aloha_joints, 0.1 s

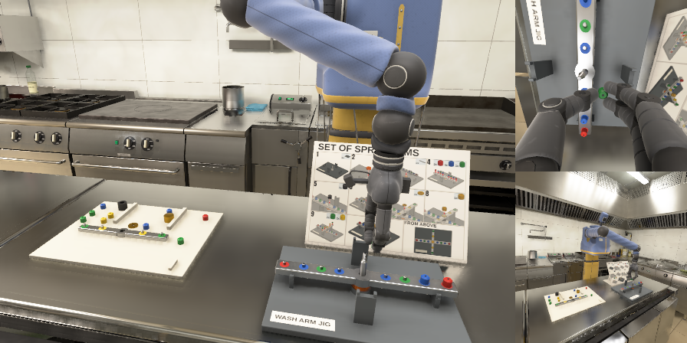R joints 93 20 -112 86 -69 4 -22, 822 -55 130, -1 0 -100, -100 3 1, 7, tips 0 -16 177, 15 13 179, -15 14 178. Torso joints 898. Base. Camera 1563 -193 565, -92 -17 -36, -18 98 0
[1.616, 0.348, -1.955, 1.500, -1.212, 0.073, -0.384, 0.05, 0.000, -0.016, 0.177, 0.015, 0.013, 0.179, -0.015, 0.014, 0.178, 0.898, 0.000, 0.000, 0.000]

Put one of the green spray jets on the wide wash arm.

[1.595, 0.270, -1.955, 1.389, -1.205, 0.088, -0.408, 0.00, 0.000, -0.014, 0.176, 0.015, 0.010, 0.178, -0.015, 0.014, 0.178, 0.899, 0.000, 0.000, 0.000]
